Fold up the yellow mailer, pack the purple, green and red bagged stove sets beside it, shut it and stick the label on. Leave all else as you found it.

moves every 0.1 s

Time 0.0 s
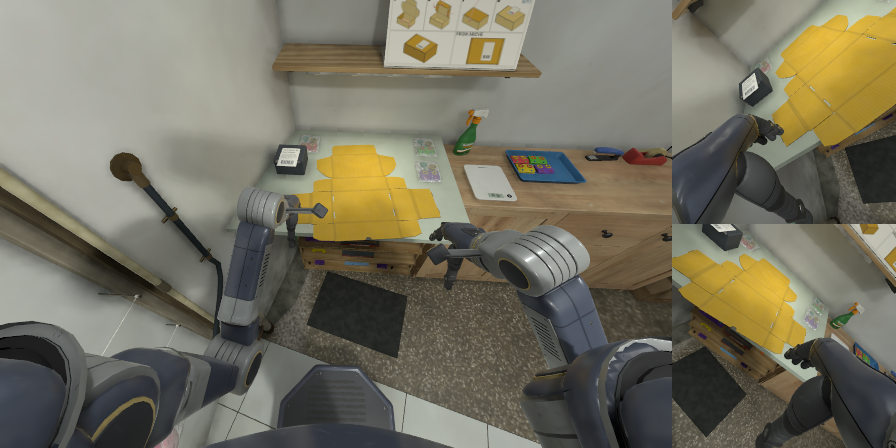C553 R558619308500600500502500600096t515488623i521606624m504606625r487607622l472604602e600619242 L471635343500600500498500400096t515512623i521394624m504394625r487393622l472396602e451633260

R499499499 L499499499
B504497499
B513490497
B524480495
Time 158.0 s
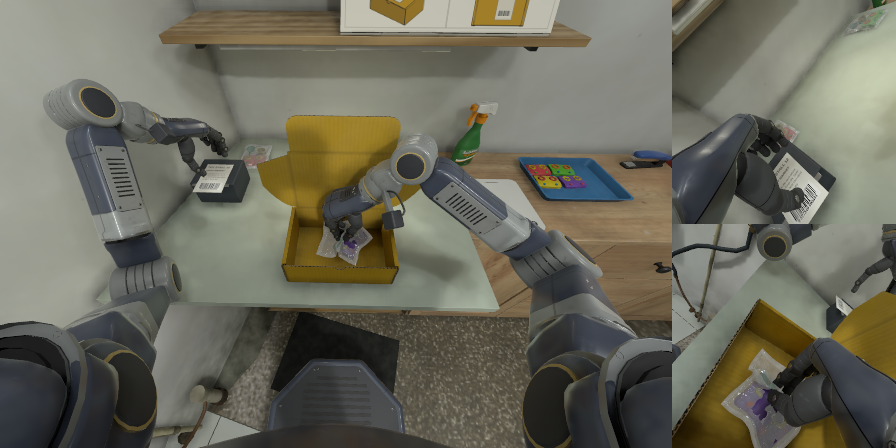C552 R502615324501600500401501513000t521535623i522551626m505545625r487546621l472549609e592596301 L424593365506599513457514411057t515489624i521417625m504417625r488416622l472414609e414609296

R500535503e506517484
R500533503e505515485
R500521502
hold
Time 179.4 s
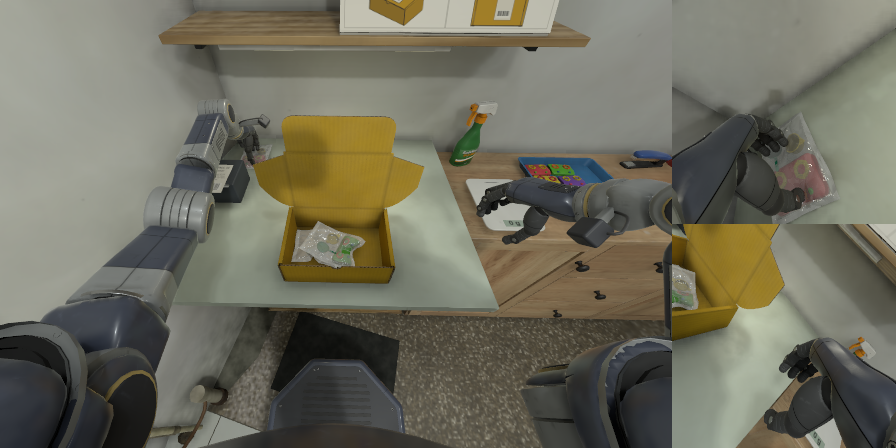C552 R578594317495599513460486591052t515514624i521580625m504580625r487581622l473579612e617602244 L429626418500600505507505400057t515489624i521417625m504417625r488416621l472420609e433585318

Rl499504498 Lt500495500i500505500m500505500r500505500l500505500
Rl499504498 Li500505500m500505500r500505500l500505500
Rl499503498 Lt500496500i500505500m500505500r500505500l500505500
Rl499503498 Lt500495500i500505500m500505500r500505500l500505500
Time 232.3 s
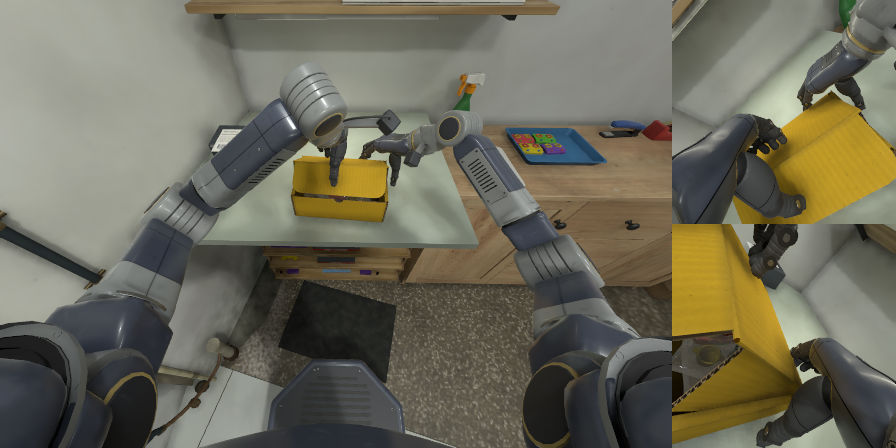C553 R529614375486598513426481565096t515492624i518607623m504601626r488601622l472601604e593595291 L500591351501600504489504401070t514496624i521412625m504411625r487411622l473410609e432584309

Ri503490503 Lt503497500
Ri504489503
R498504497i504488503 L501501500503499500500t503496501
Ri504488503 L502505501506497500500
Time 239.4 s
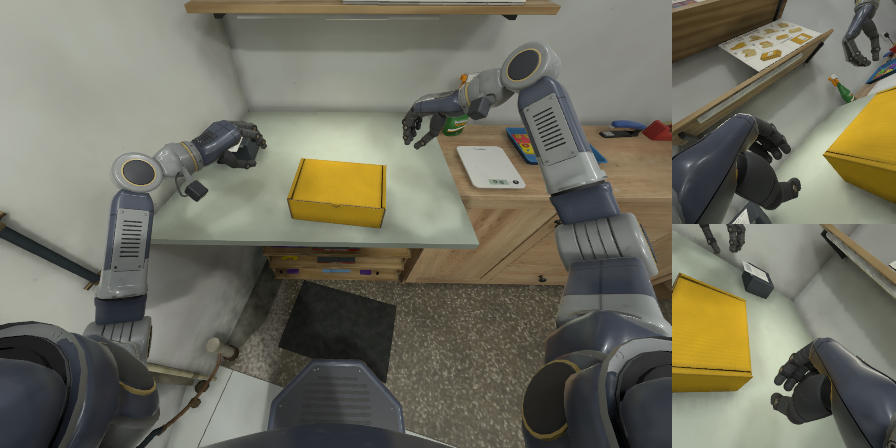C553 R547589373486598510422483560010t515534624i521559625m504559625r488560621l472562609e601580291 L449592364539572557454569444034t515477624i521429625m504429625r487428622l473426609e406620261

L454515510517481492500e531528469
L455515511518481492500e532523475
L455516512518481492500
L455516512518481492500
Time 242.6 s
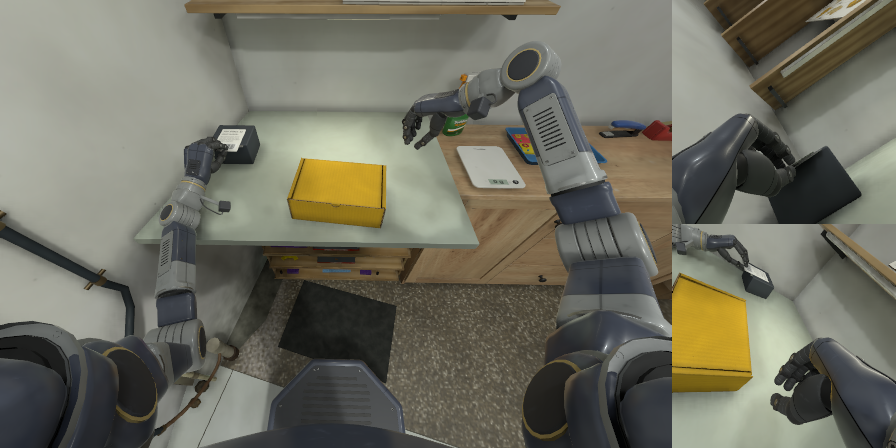C553 R547589373486598510422483560011t515534624i521559625m504560625r488560621l472562609e601580292 L416610392515534593492594467000t515461624i521448625m504448625r487450622l473451610e425628264

L500498499m501506498
R497500498500500499500 L500491498i500505498r500502499
R495500497499500499500 L500484497
R494500496499500499500 L500478496
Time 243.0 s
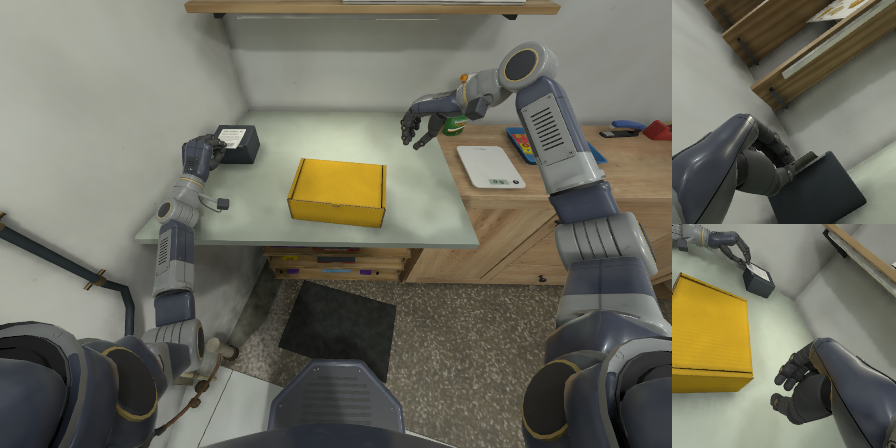C553 R546589372487599510422484560011t515534624i521559625m504560625r488560621l472562609e601580292 L416607392515534593492594466000t515460624i521448624m504449626r487451621l473451609e424628263

R494499495499500498500 L500474496
R493500495499500498500 L500471498
R493500496499500499500 L501469500e483491504
R493500497499500499500 L507472497e483492501
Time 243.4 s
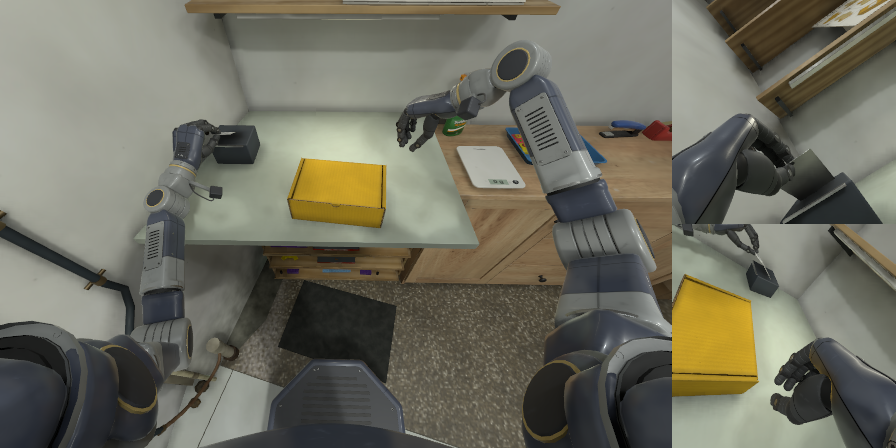C553 R543589371489599508422486561011t515534624i521559625m504560625r488560621l472562609e600580293 L416595392515534593492594466000t515459624i521448624m504449626r488452621l473451609e418625264

R493500497499500498500 L516477492e488495496
R493500496499500498500 L531486484501501500500e495501489
R494500496499500499500 L542494478501502500500e499505484
R496500496499500499500 L541498478500502500500e498505485
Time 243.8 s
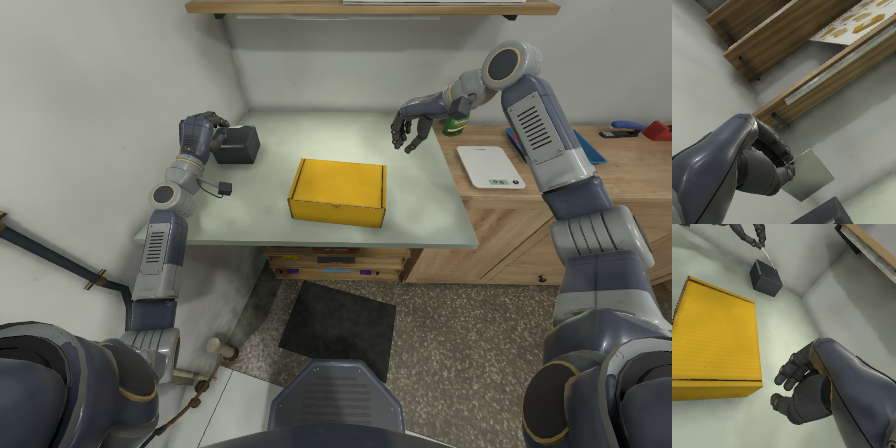C553 R540590370492599506421489561011t515534624i521559625m504560625r488560621l472562609e599579294 L429589386516534593492594467000t515459624i521448624m504449626r488452621l473451609e415625259

R497500497499500499500 L534498482e493500488
R496500497 L531497484500501500500e479490492
R495500497499500499500 L534497482500502500500e464478495
R494500497499500498500 L537499479500502500500
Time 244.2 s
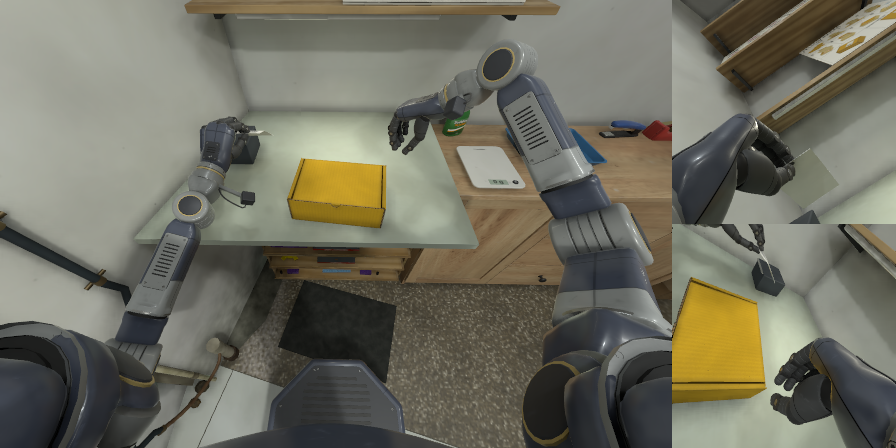C553 R539590369493600505421491561011t515534624i521559625m504560625r488560621l472562609e598578294 L444588379518534593491594467000t515459624i521448624m504449626r488452621l473451609e406621254

R494500496 L541501478
R494501496499500499500 L546500476500502500500
R495501496499500499500 L549499475
R494500496499500498500 L549499475499502500500
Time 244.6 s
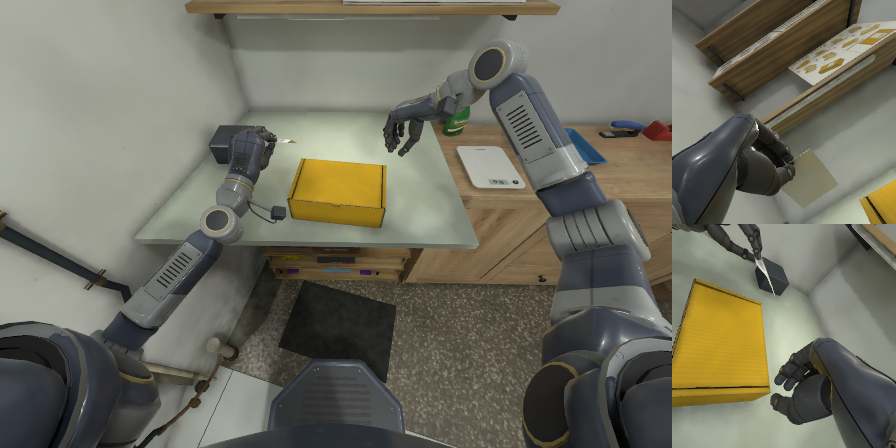C553 R536591368495600504421494561011t515534624i521559625m504560625r488560621l472562609e598578295 L463588369519534592491594468000t515459624i521448624m504449626r488452621l473451609e401617256

R494500496499500498500 L549499475499502501500
R493500497 L549499474500502501500
R493500497499500499500 L549499474501502500500
R493500496499500498500 L548498475500502500500
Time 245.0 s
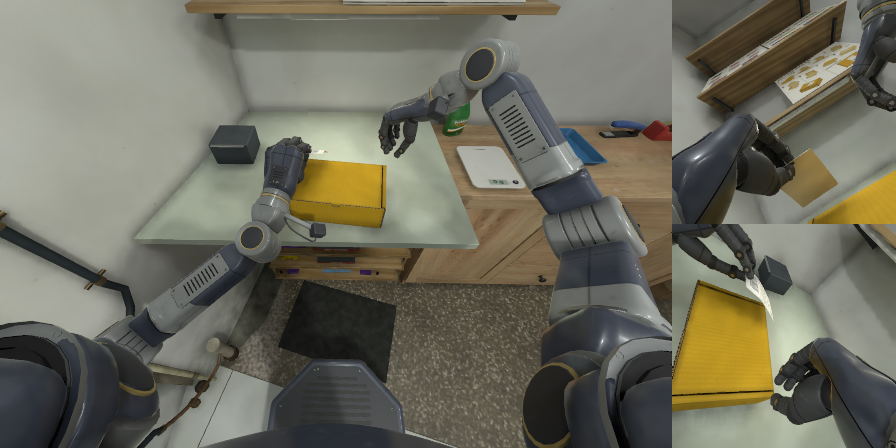C553 R533591367497600502421497561011t515534624i521559625m504560625r488560621l472562609e596577296 L484588358522534591490594467000t515459624i521448624m504449626r488452621l473451609e407620262

R494500496499499498500 L548498475500502500500
R494500496499499499500 L548499474500502500500
R495500496499500499500 L539499479
L519499489
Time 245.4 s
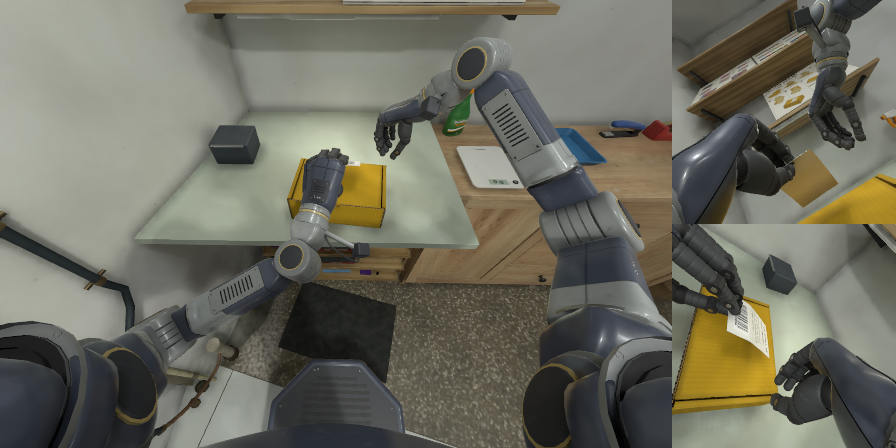C553 R531591365500600500420500561011t515534624i521559625m504560625r488560621l472562609e595576297 L504587348524535591489594467000t515459624i521448624m504449626r488452621l473451609e419624268

R498499499 L504499497501501500500
L499499499
R499499499
hold
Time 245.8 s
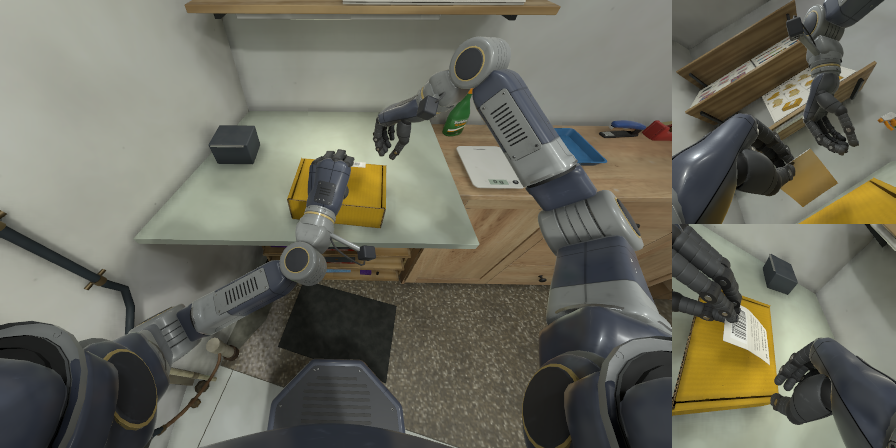C553 R531591365500600500420500561011t515534624i521559625m504560625r488560621l472562609e595576298 L506587348524534591488594468000t515459624i521448624m504449626r488452621l473451609e420624269

R499500499 L500500499
R493502499 L499505502
R486505500 L498512504
R482506501e492498506 L498514504
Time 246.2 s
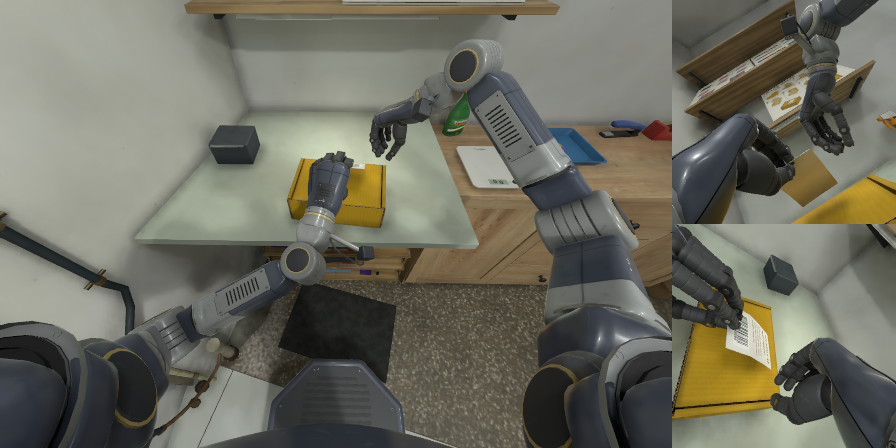C553 R528592365500600500420500560011t515534624i521559625m504560625r488560621l472562609e593576299 L505590349524534591488594468000t515459624i521448625m504449626r488452621l473451609e420625267

R481506501 L499513502
R481506500 L499512499500499500500
R482506500 L499512497
R482506500 L500511496
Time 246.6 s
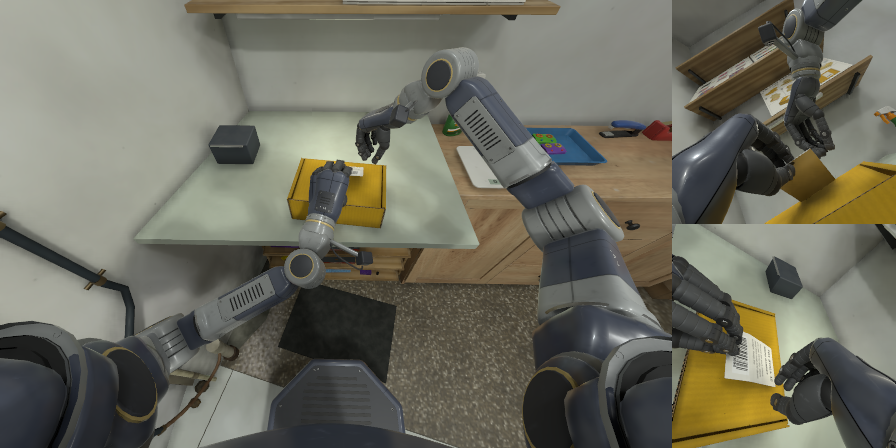C553 R519595366500600500420500560011t515534624i521559625m504560625r488560621l472562609e589576301 L505596349524534591489594468000t515459624i521448625m504449626r488452621l473451609e420626264

R482506500 L499509496
R482506500 L499509495
R483506501 L499509495
R489504500 L499505496t501489496i500504499m500506497
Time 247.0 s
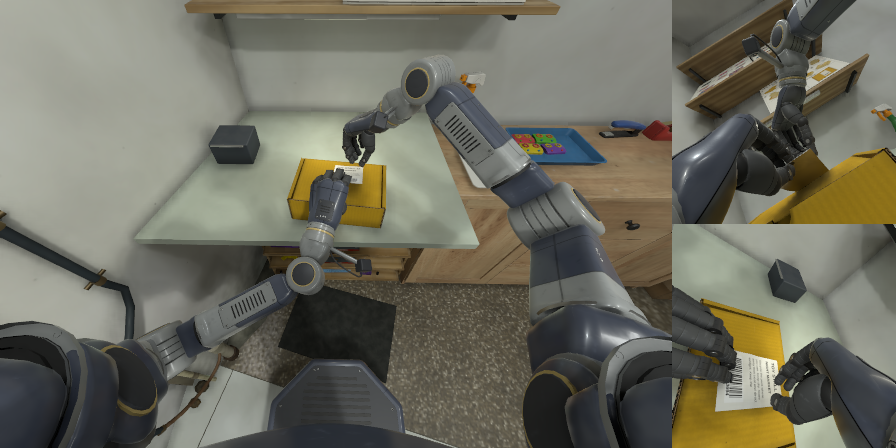C553 R512598367500600500420500561011t515534624i521559625m504560625r488560621l472562609e585577303 L505600348524534591489594468000t515459624i521448625m504449626r488452621l473451609e419627261

R495501499
hold
hold
L500497498500503500500
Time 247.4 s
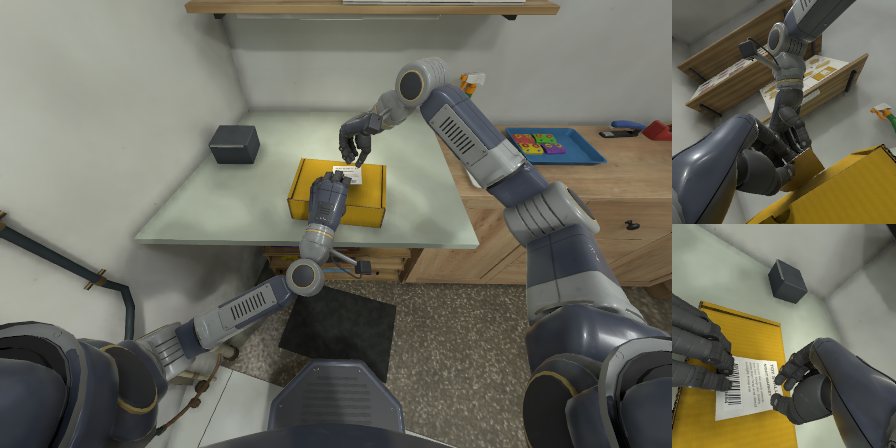C553 R511599367500600500420500561011t515534624i521559625m504560625r488560621l472562609e584577303 L505600347524534591489594468000t515459624i521447625m504450626r488452621l473451609e419627261

L499496497500505500500
L498499497500505500500
L498502497500505500500
L499502498
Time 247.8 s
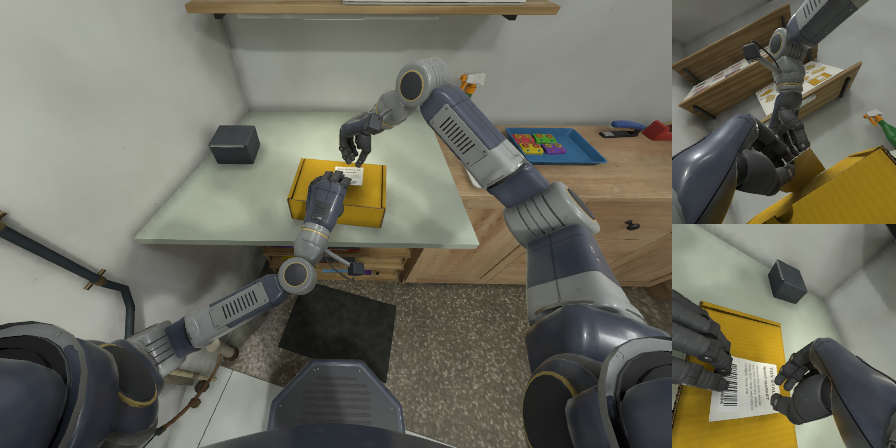C553 R511599367500600500420500561011t515534624i521559625m504560625r488560621l472562609e584577303 L504600346530534589486594469000t515459624i521447625m504450626r488452621l473451609e415625261

hold
hold
hold
R496508498
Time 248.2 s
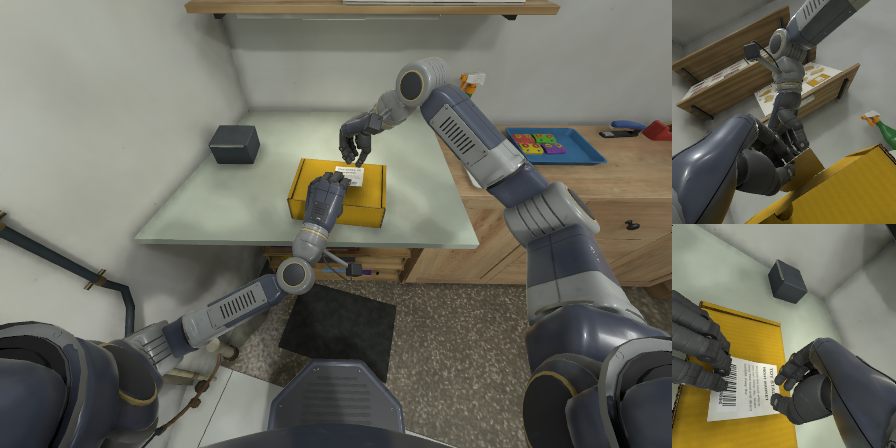C553 R511599367500600500420500561011t515534624i521559625m504560625r488560621l472562609e584577303 L504600346531534589486594469000t515459624i521447625m504450626r488452621l473451609e414624261

R492516497
R493517497
R495514498e499505499
R497511498
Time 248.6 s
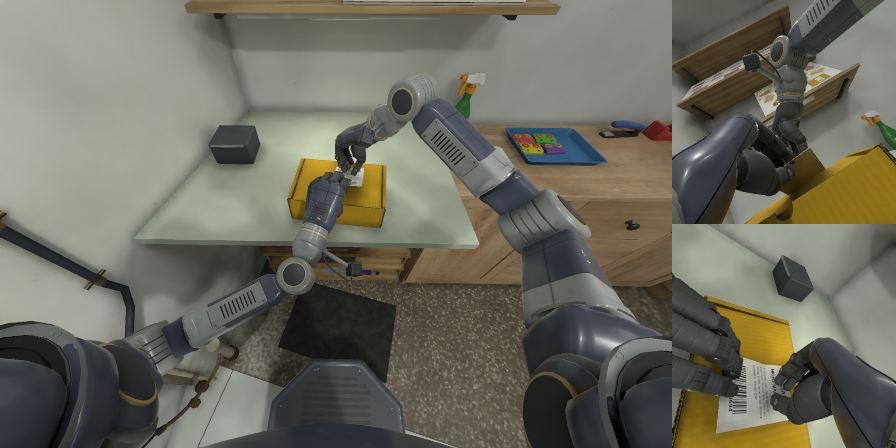C553 R508606366500600500420500560011t515534624i521559625m504560625r488560621l472562609e584581303 L505600346531534589486594469000t515459624i521447625m504450626r488452621l473451609e414624261

R500507499
R501506499
hold
Rt500501500i500501500
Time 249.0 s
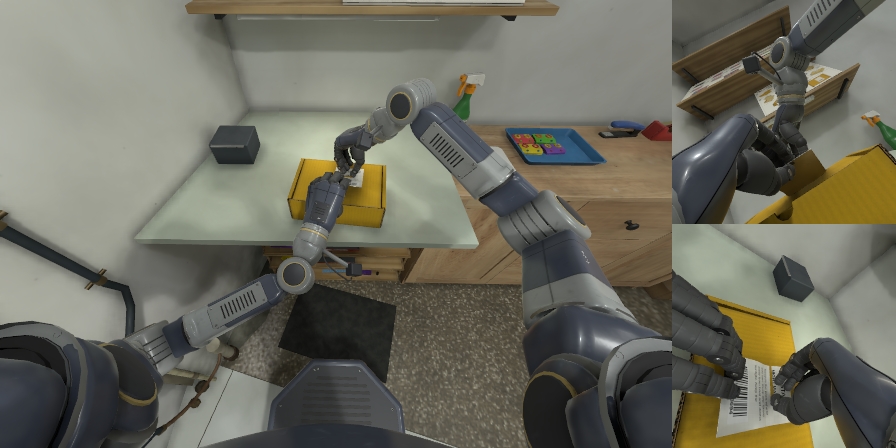C553 R508606366500600501420499560011t515534624i521559625m504559625r488560621l472562609e584581303 L505601347531534589486594469000t515459624i521447625m504450626r488452621l473451609e414624261

hold
Ri501501500 L500499499t501492497m500504498
Rm501500500 L500497499t500497499i500501499m500501499
L500496499t500501500i500499500m500499500r500499500l500499500
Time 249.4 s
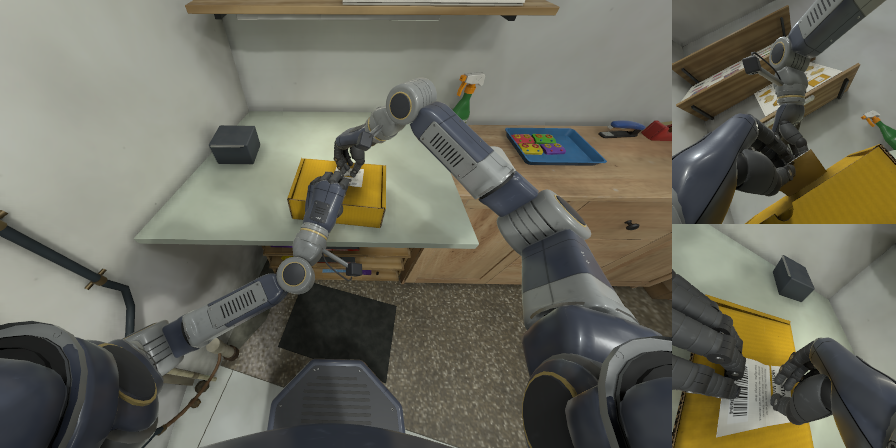C553 R508606366500600501420499560011t515534624i521560625m504560625r488560621l472562609e584581303 L504600347531534589486594469000t515460624i521447625m504450626r488452621l473451609e414624262

Lt500502500i500497500m500498500r500497500l500497500
Rm500500501 Lt500503500i500496500m500496500r500496500l500496500
Ri499500501 Lt500503500i500495500m500495500r500495500l500495500
L499499499t500507500i500494501m500490500r500489500l500490500
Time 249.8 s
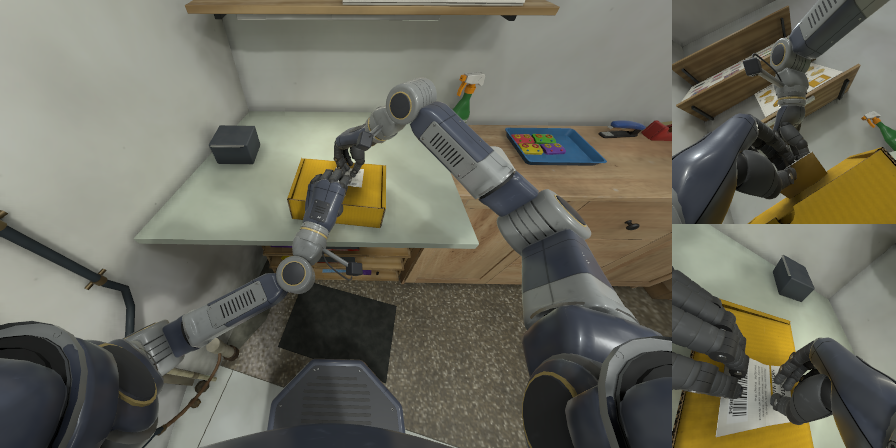C553 R508606366500600501420499561011t515534624i521560625m505559625r488560621l472562609e583581303 L505600347531534589486594469005t515464624i521443625m504446626r488448621l473447609e415625262

Rt499501500i499500500 Lt500508500r500491500l500492500
R501507499 Lt500507500r500493501l500494500
Rm499502501 L499500496i500498500l500495500e497498501
Rm499502500 L499500493
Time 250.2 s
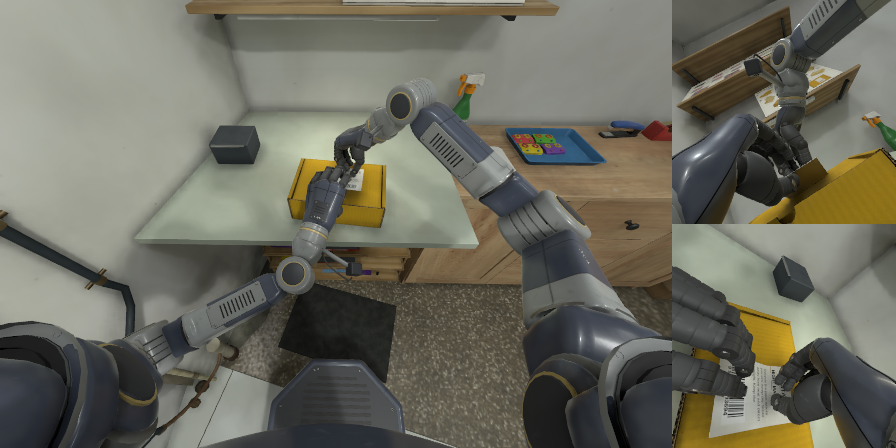C553 R508606366499600501420499560011t515534625i520559625m504559625r488560621l472562609e583581303 L504600346531534589486594469021t516474625i521439626m504438626r488438621l473437609e414624262

L499499491t499499499
Ri501500500 L498498489t499497499
L498498488t499496499
Rm500501501 L499498487t500495499
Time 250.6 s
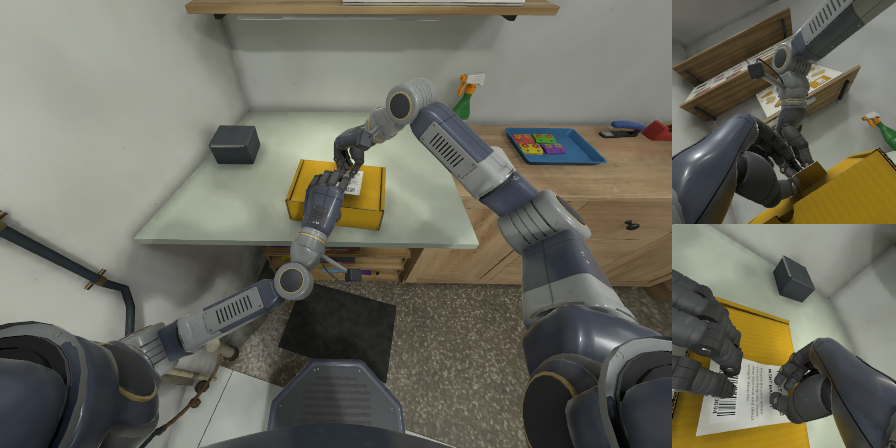C553 R507606366500600500420500560010t517535624i521559625m504560625r488560621l472562609e584581303 L504600343531534589486594469023t514475625i521438626m504438626r488438622l473435609e413624260

L499498484t501494499
Rt496499500 L498497480t502494499
Rt494499500i500502501 L498494475t502493499
L497492473
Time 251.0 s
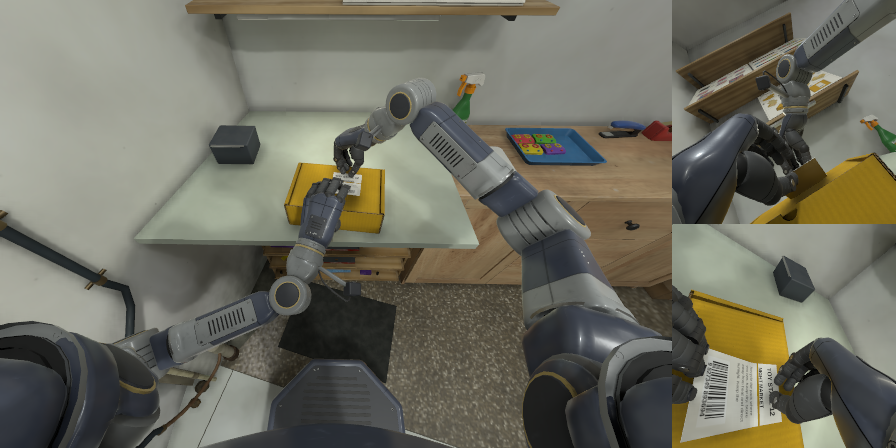C553 R507606366499600501420499560009t517536624i521558625m504560625r488560621l472562609e584581303 L503598335531534589486594469017t515469624i521438626m504438626r488438622l473435609e410623258

Rt494498500 L496489470t500499501
Ri500502501 L496486469
Rt496497501 L497490480
Ri500503501m501501501 L499497493
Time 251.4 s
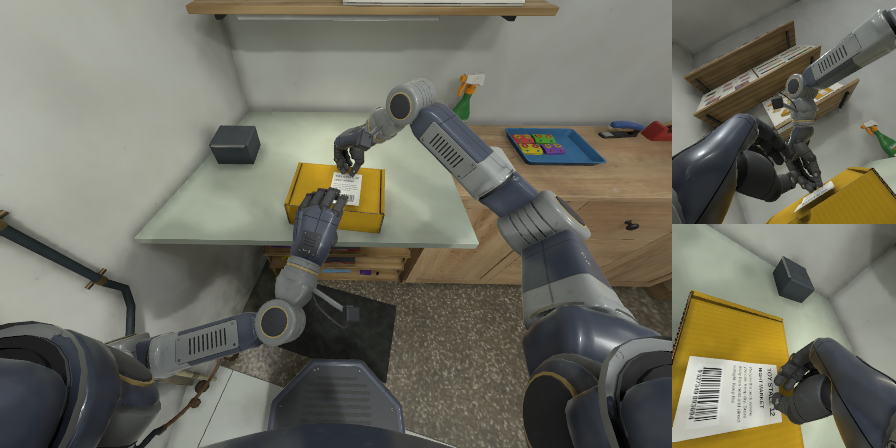C553 R507606366499600501420499560009t514536624i521558625m504560625r488560621l472562609e584581303 L502594324531534589486594469016t515468625i521438626m504438626r488438622l473435609e407621257

hold
Rt497496500
Rt498496500m500501500
Rt498495500i500504500
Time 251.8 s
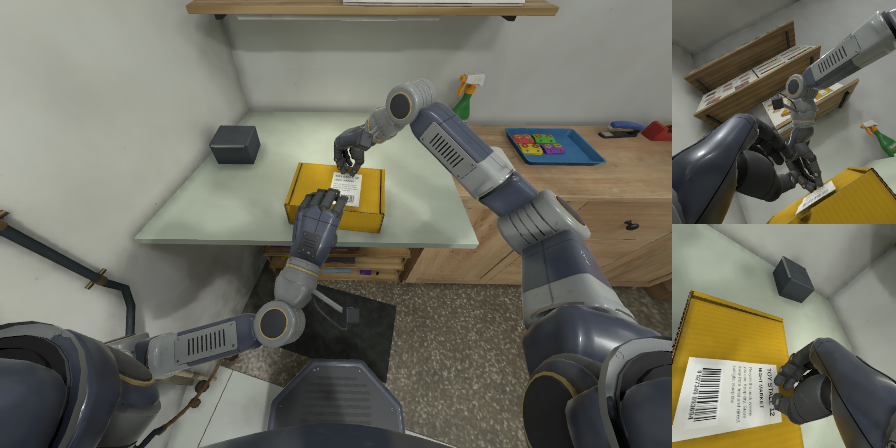C553 R507606366499600501420499560009t513535624i521558625m505559625r488560621l472562609e584581303 L501594324531534589486594469016t515468625i521438626m504438626r488438622l473435609e407621256

L501500500
Rt499496501 L502500500
Rt500497501
Rt502506498i500497499m500498499
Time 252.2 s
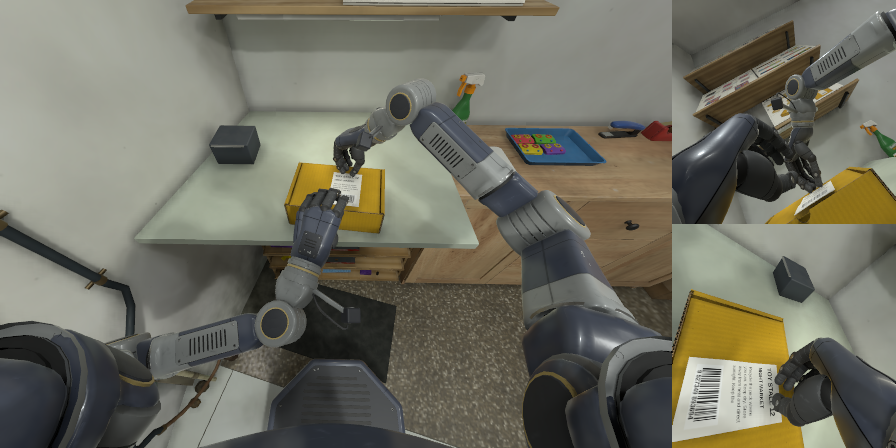C553 R507606366499600501420499560010t514535623i521560625m504560625r488560621l472562609e584581303 L502594324531534589486594469016t515468625i521438626m504438626r488438622l473435609e407622256

Rt503515495i499493498m500496498 L500500500
Rt503520493i499490497m500495498
R502502498499502499500t502515494i499491497m500496499 L487498503500502500500t500508500i500493500m500493500r500492500l500493500
R501495495499507499500t502508497i500494498 L464494507500505500500t500516500i500484500m500487500r500487500l500487500
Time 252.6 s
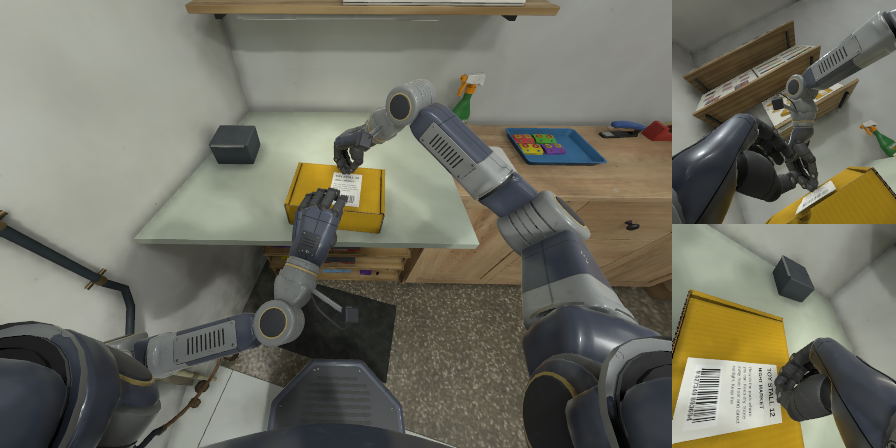C553 R507606366499600500421499561000t515547620i520556624m504555623r488560621l472562609e584581303 L500594324532534588486594469019t515470625i521436626m504436626r488436622l473433609e404619256

R499492493500511500500t500487505i501504502m500504502 L458494507500506500500t500522500i500479500m500481500r500481500l499481500
L476497502m500485500r500487500l500486500
Lt500509499m500490499r500489500
R502499499 Ll500496500
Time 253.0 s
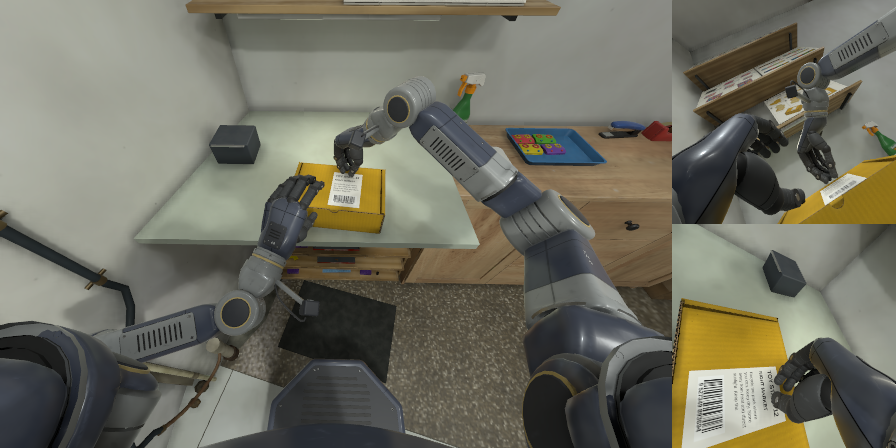C553 R507604364499600500427499569009t515535624i521559625m504559625r488560621l472562609e585581303 L489592326537534587484594470060t515491625i521416626m504416625r487417622l473414610e390607253

Li500499500r500497500
R500500498500503500500 L495499501500501500500
R498499493500515500500 L474496506500503500500l500499499
R496499487501527500500 L454493511500506500500l500498499
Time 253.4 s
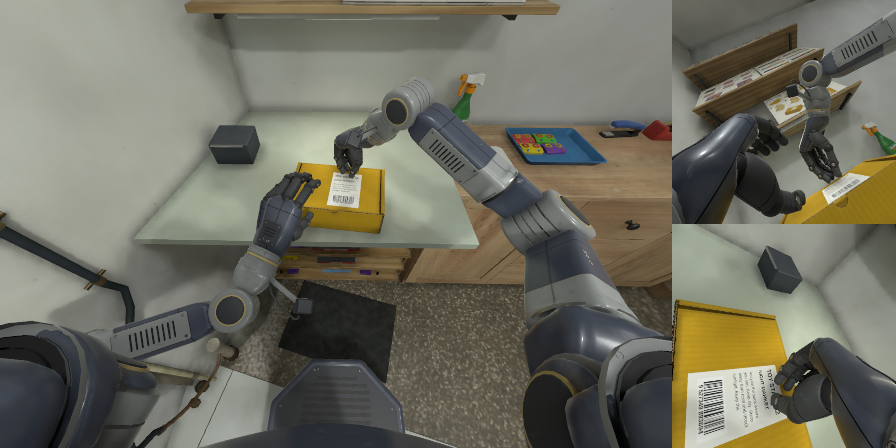C553 R507604363499600500434500575010t515534625i521560626m504559625r488560621l472562609e585581302 L484591327538534586483594470062t515492624i521415626m504414625r487414622l472412610e385602250

R494498483501533500500 L444493512500507500500e464435466
R493498480501535500500 L448494509500507500500l499498499e475437473
R494498480501536500500 L470496505
R495500482501532500500
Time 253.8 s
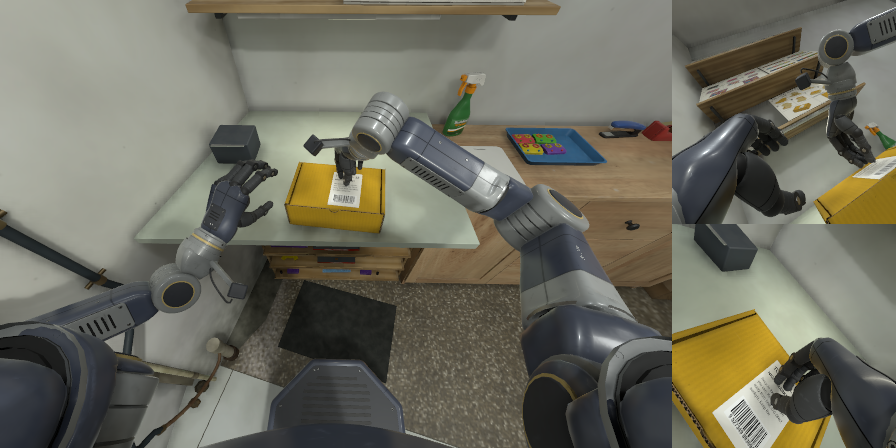C553 R505603356500600502480498598010t515534625i521560626m504559625r488560621l472562609e581579305 L465589331546534582480594472062t515492624i521415626m504414625r487414622l473414610e375577239

R497505489500520500500 L501499500500500499500
R499510495e496501501
R501511498499502500500
R501508499
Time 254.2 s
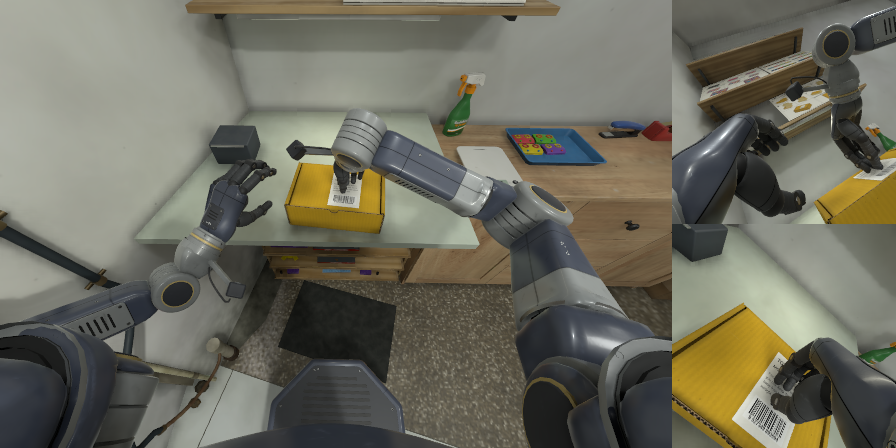C553 R504606353500600503498497600010t515534625i521560626m504559625r488560621l472562609e577580306 L465589332546534582481594472062t515492624i521415626m504414625r487414622l473415610e375577239

hold
hold
Rt500499500
R501508499i499500500
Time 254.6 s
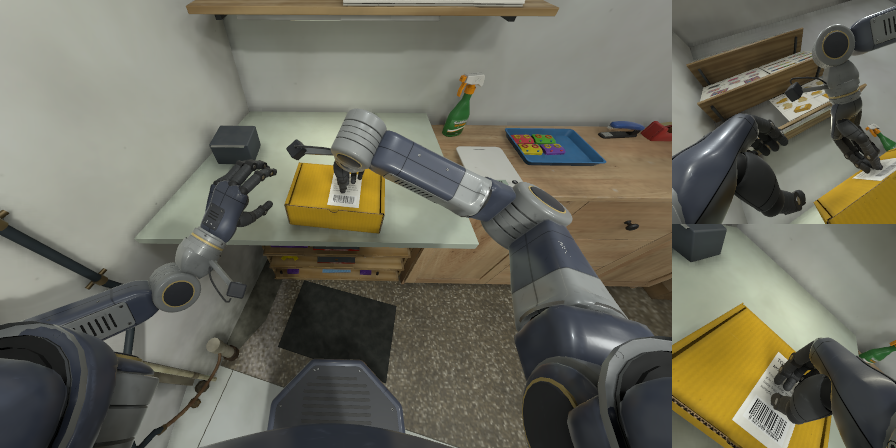C553 R504606354499600503498497600011t515534624i521559625m504559625r488560621l472562609e577580306 L465589332546534582481594472062t515492624i521415626m504414625r487414622l473415610e375578240

R501500500500500500500i499500500
hold
hold
L501499498
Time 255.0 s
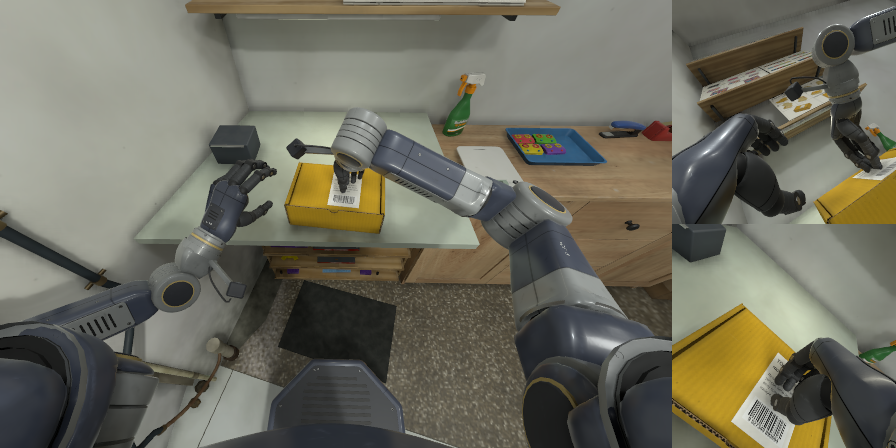C553 R504606353499600503499497600011t515534624i520559625m504559625r488560621l472562609e577580306 L465589332546534582481594472062t515492624i521415626m504414625r487414622l473415610e375578239

Ri501500500
R501499499
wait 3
R501500499t500495500i500505500m500506500r500505500l501505500
R501504498t500487500i500514500m500513500r500510500l501511500
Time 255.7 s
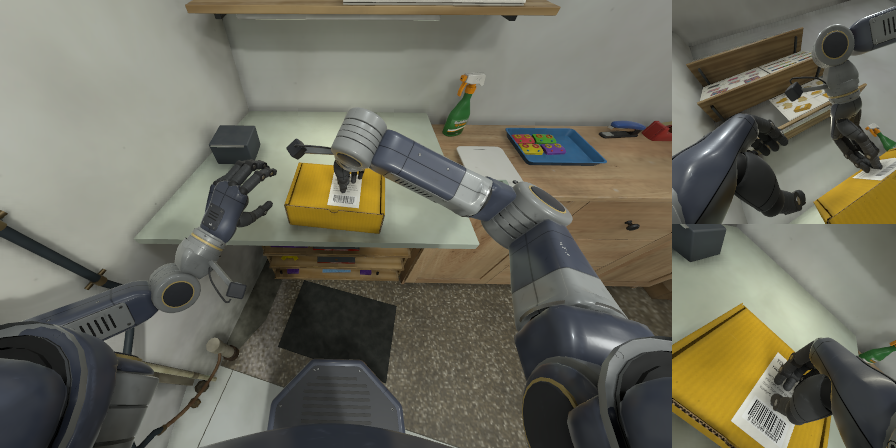C553 R504606353499600503498497600013t515533624i521560625m504560625r488561621l472563609e577580306 L465589331546534582481594472062t515492624i521415626m504414625r487414622l473415610e375578239

R501507498t500478500i500520500m500515500r500515501l499516501
R500507498499499499500t500466499i500524501m500526500r500520501l499522500
R501507498t501462498i499532498m500526500r500524500l499521497
Rt501464495i499531497m500524500r500519500l502514496
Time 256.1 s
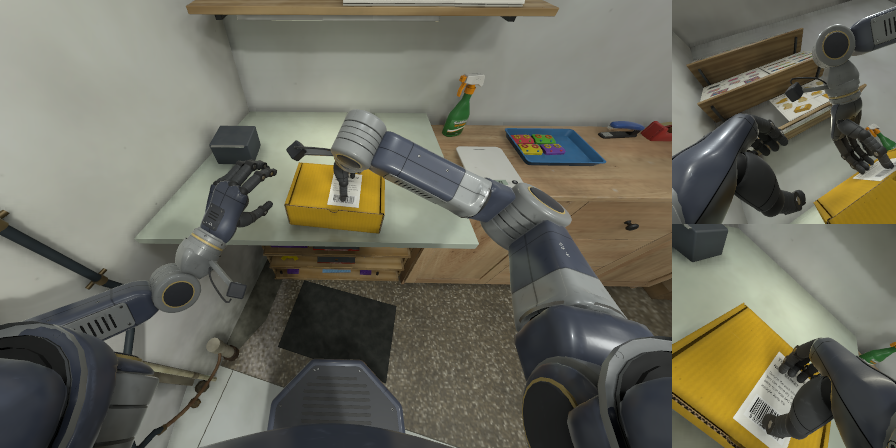C553 R503607353500600503497497600069t515501624i521582625m504586625r488585622l471589609e577580307 L465589332546534582481594472062t515492624i521415626m504414625r487414622l473415610e375578240

Rt500490499i499529495m499522498r500512499l501508497
Rt499505502i500506499m499521499
R501506500t499511503i501493503m499517499l499505498
Ri501489504
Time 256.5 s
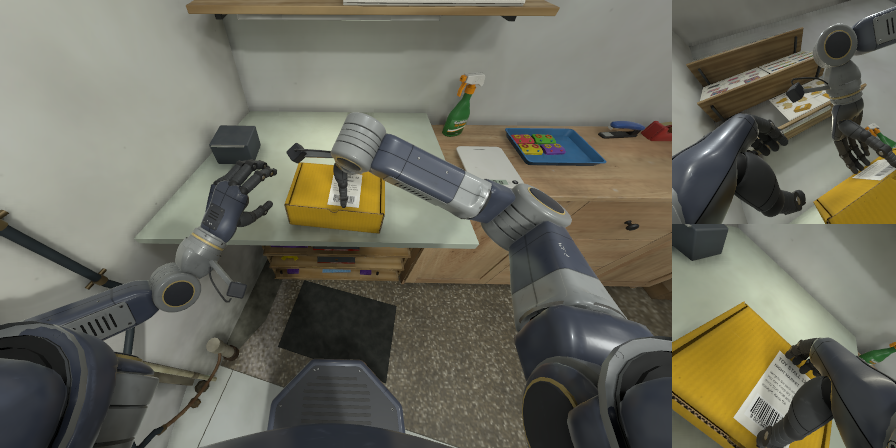C553 R504607353500600504498496600096t515492623i521604623m504606623r487597621l472597606e577581306 L465589332546534582481594472062t515492624i521415626m504414625r487414622l473415610e375578239

Rt500511502i500489502m500494502
Rt501521503i500486502m500487503r500495500l500496502
Rt501532501i500481502m500483502
Rt502532501i500483502m501485502r500501500l500501499
